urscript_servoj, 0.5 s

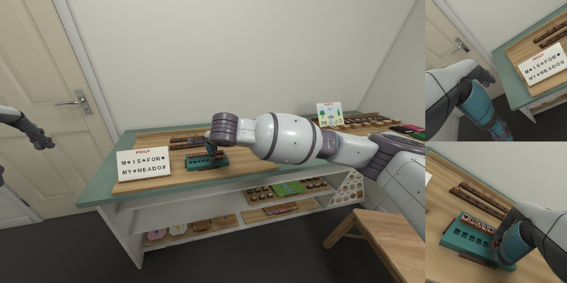R joints 113 50 -77 122 39 -87 78, 759 -156 867, 16 -2 -99, 97 -16 16, 8, tips 22 38 153, 24 76 155, 9 56 78. L joints 103 69 -36 126 73 -97 47, 636 333 1045, 0 0 -100, -100 0 0, 119, tips 22 14 152, 30 -130 154, 6 -130 154. Torso joints 280. Base. Head -16 31. Camera 264 -24 1252, 82 -23 -52, -27 -96 0
servoj([1.9677, 0.8725, -1.3393, 2.1226, 0.6811, -1.5180, 1.3593]) # right
rq_move(239) # right
set_thumb([0.022, 0.038, 0.153]) # right
set_index([0.024, 0.076, 0.155]) # right
set_middle([0.009, 0.056, 0.078]) # right
servoj([1.7933, 1.2068, -0.6326, 2.2052, 1.2664, -1.6886, 0.8167]) # left
rq_move(0) # left
set_thumb([0.022, 0.014, 0.152]) # left
set_index([0.030, -0.130, 0.154]) # left
set_middle([0.006, -0.130, 0.154]) # left
set_torso([0.280])
set_base([0.000, 0.000, 0.0000])
set_head([-0.2717, 0.5457])

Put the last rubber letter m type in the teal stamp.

servoj([1.9758, 0.8717, -1.3306, 2.1233, 0.6937, -1.5267, 1.3532]) # right
rq_move(228) # right
set_thumb([0.022, 0.035, 0.153]) # right
set_index([0.024, 0.079, 0.155]) # right
set_middle([0.009, 0.055, 0.081]) # right
set_head([-0.2699, 0.5463])
